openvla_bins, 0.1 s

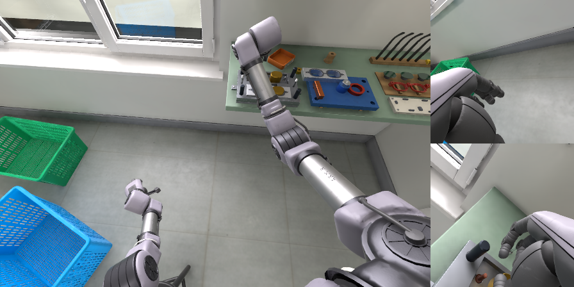R 148 -298 742, 6 49 87, 8 -87 49, 10, tips 15 30 109, 23 65 110, 5 43 74, -11 40 66, -27 37 59. L -347 235 907, 0 49 87, 62 68 -38, 96, tips 15 12 123, 26 -105 124, 5 -106 125, -16 -106 122, -40 -102 103. Base. Camera 1384, 0 -49 -87

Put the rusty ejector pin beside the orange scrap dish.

127 130 130 128 128 128 23 128 127 128 128 128 128 128 128 128 128 128 128 128 128 128 128 128 128 128 128 128 255 128 128 128 128 128 128 128 128 128 128 128 128 128 128 128 128 128 128
